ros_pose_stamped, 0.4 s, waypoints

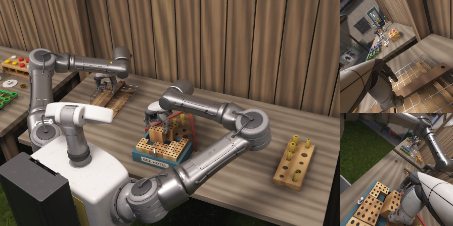R 475 59 121, 1 0 -100, -15 99 0, 34, tips 13 15 134, 15 84 135, 7 48 68, -11 46 60. L 614 483 70, 0 0 -100, 33 -94 0, 25, tips 14 -22 134, 17 -79 136, 6 -47 80, -11 -44 71. Base. Camera -511 -834 1188, 62 51 -60, 61 -79 -4
right_pose: {position: {x: 0.4746, y: 0.0592, z: 0.1212}, orientation: {x: -0.076, y: 0.997, z: -0.002, w: 0.005}}
right_gripper: {position: 0.0345}
right_thumb: {thumb_x: 0.0128, thumb_y: 0.0152, thumb_z: 0.1339}
right_index: {index_x: 0.0153, index_y: 0.0836, index_z: 0.1351}
right_middle: {middle_x: 0.0070, middle_y: 0.0481, middle_z: 0.0679}
right_ring: {ring_x: -0.0107, ring_y: 0.0461, ring_z: 0.0604}
left_pose: {position: {x: 0.6144, y: 0.4835, z: 0.0700}, orientation: {x: -0.986, y: -0.167, z: 0.001, w: 0.000}}
left_gripper: {position: 0.0252}
left_thumb: {thumb_x: 0.0138, thumb_y: -0.0216, thumb_z: 0.1340}
left_index: {index_x: 0.0167, index_y: -0.0794, index_z: 0.1357}
left_middle: {middle_x: 0.0062, middle_y: -0.0466, middle_z: 0.0800}
left_ring: {ring_x: -0.0107, ring_y: -0.0438, ring_z: 0.0714}
base: {forward: 0.0000, left: 0.0000, turn_left: 0.000}

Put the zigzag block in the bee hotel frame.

right_pose: {position: {x: 0.4747, y: 0.0586, z: 0.0786}, orientation: {x: -0.072, y: 0.997, z: -0.002, w: 0.003}}
right_gripper: {position: 0.0198}
right_thumb: {thumb_x: 0.0118, thumb_y: 0.0342, thumb_z: 0.1309}
right_index: {index_x: 0.0183, index_y: 0.0646, index_z: 0.1321}
right_middle: {middle_x: 0.0070, middle_y: 0.0469, middle_z: 0.0693}
right_ring: {ring_x: -0.0106, ring_y: 0.0448, ring_z: 0.0619}
left_pose: {position: {x: 0.6146, y: 0.4826, z: 0.0703}, orientation: {x: -0.986, y: -0.167, z: 0.002, w: -0.001}}
left_gripper: {position: 0.0255}
left_thumb: {thumb_x: 0.0137, thumb_y: -0.0220, thumb_z: 0.1347}
left_index: {index_x: 0.0165, index_y: -0.0796, index_z: 0.1357}
left_middle: {middle_x: 0.0061, middle_y: -0.0466, middle_z: 0.0801}
left_ring: {ring_x: -0.0107, ring_y: -0.0437, ring_z: 0.0715}
base: {forward: -0.0003, left: 0.0000, turn_left: 0.000}
